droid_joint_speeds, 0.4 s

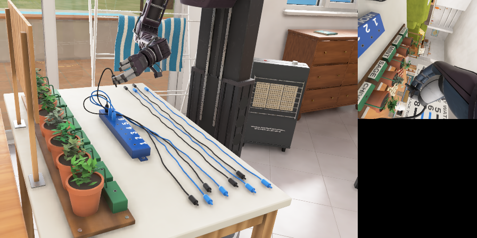R joints 5 21 -61 112 -52 -59 7, 416 -12 195, 77 -44 -47, 55 82 14, 8, tips 14 29 104, 19 49 105, 6 49 104, -8 36 47, -19 35 43. Torso joints 842. Base. Camera 1025 857 536, -66 -63 -40, -72 69 9

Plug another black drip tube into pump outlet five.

[-0.06, -0.11, -0.22, -0.87, -0.99, 0.11, 0.64, 1.00, 0.000, -0.002, 0.002, 0.000, 0.000, 0.000, 0.000, 0.000, 0.000, 0.000, 0.000, 0.000, 0.000, 0.000, 0.000, -0.001, 0.000, 0.000, 0.000]
